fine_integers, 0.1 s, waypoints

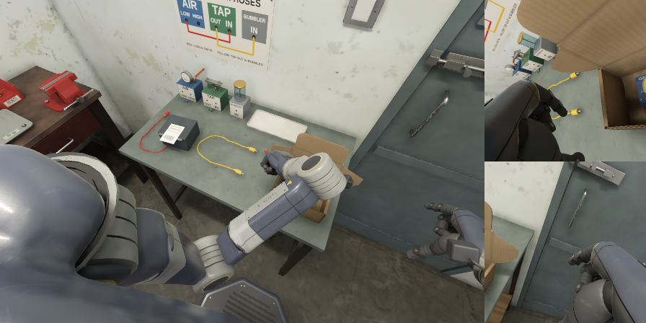R 391 -242 252, 24 25 -94, 96 -16 21, 72, tips 15 -12 123, 15 105 124, 6 43 74, -10 40 66, -21 39 59. L 425 93 157, -16 30 -94, -89 -46 1, 35, tips 15 -12 124, 15 -81 126, 7 -43 74, -10 -40 66, -21 -39 59. Base. Head 26 55. Camera 97 31 706, 52 25 -82, 44 -90 0
39090,-24165,25241,-23101,-20109,-5496,7172,1508,-1229,12299,1502,10541,12366,615,4344,7432,-975,4006,6635,-2116,3944,5950,42490,9258,15747,-25015,15280,4458,3466,1466,-1246,12446,1498,-8088,12567,654,-4336,7387,-970,-4036,6612,-2108,-3873,5947,0,0,0,4520,9580

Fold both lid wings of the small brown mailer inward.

39653,-23772,24985,-23106,-20117,-5504,6881,1508,-929,12399,1502,10241,12466,606,4324,7441,-979,4008,6629,-2060,3859,5952,43092,9543,16370,-25220,15716,3731,3171,1466,-1546,12446,1498,-7788,12567,654,-4338,7397,-973,-4041,6628,-2079,-3872,5942,-5,-2,2,4515,9573
